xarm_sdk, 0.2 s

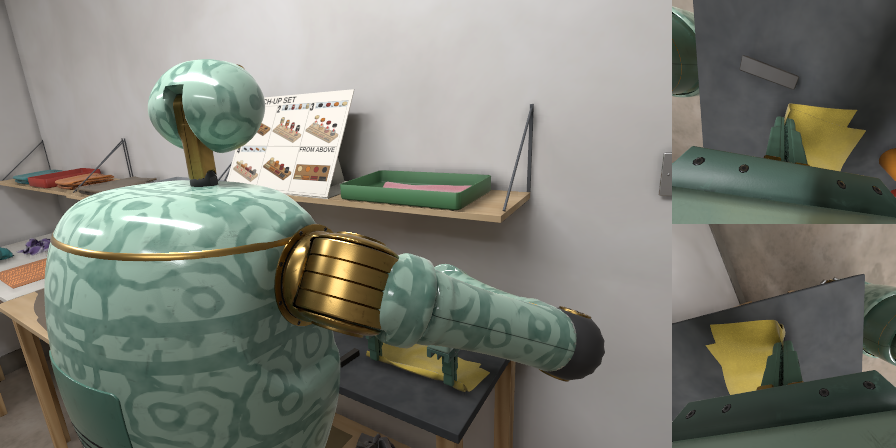R 434 -190 26, -1 0 -100, -100 1 1, 2. L 435 -6 22, 0 1 -100, 100 0 0, 2. Base. Camera -306 -526 613, 74 61 -28, 61 -79 -9
right.set_servo_cartesian([433.6, -190.2, 25.9, 179.7, -0.2, -90.4])
right.set_gripper_position(16)
left.set_servo_cartesian([435.4, -6.3, 22.2, 179.9, -0.3, 89.8])
left.set_gripper_position(17)
base.move(0.0, 0.0, 0.0)

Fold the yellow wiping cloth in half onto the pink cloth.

right.set_servo_cartesian([433.2, -173.4, 26.4, 179.7, -0.1, -90.3])
right.set_gripper_position(0)
left.set_servo_cartesian([434.2, 9.8, 21.8, 180.0, -0.4, 89.7])
left.set_gripper_position(0)
base.move(0.7, -13.8, 0.0)
